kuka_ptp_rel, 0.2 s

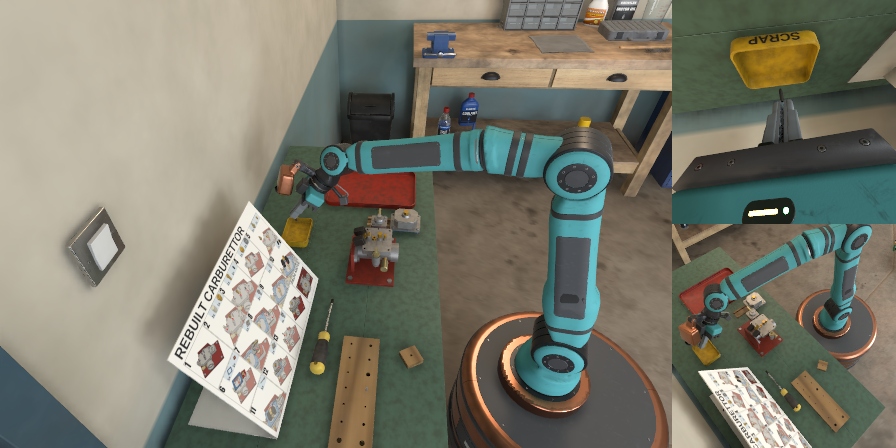R joints 0 8 98 25 41 -41, 858 57 90, 56 27 -78, -44 90 0, 3. Camera 338 846 871, 33 -67 -66, -91 -41 -4

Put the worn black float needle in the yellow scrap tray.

PTP_REL {A1 0.02, A2 0.20, A3 0.38, A4 0.35, A5 -0.52, A6 -0.46}
GRIP(5.3)
